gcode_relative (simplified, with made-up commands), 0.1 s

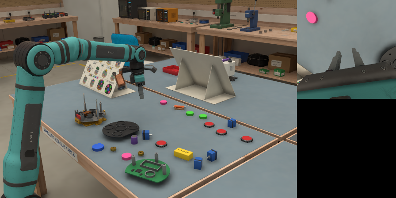R 763 174 107, 11 1 -99, -44 -90 -6, 34. Base. Camera -100 -1189 670, 52 78 -34, 82 -57 -4

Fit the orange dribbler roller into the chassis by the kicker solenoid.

G91 G1 X27.1 Y-10.1 Z-2.2 A0.2 B0.8 C-3.0 S34.5
